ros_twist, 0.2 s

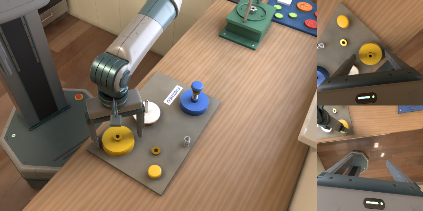R 496 -250 1172, 0 0 -100, 0 -100 0, 128. L 634 -16 899, 0 0 -100, -42 -91 0, 113. Camera 1029 -265 1624, -44 44 -78, 68 73 4

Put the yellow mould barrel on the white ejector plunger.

right_twist: {linear: {x: 0.000, y: 0.000, z: 0.000}, angular: {x: 0.00, y: 0.00, z: 0.00}}
right_gripper: {position: 0.128}
left_twist: {linear: {x: 0.001, y: 0.000, z: -0.035}, angular: {x: 0.00, y: 0.00, z: 0.00}}
left_gripper: {position: 0.113}
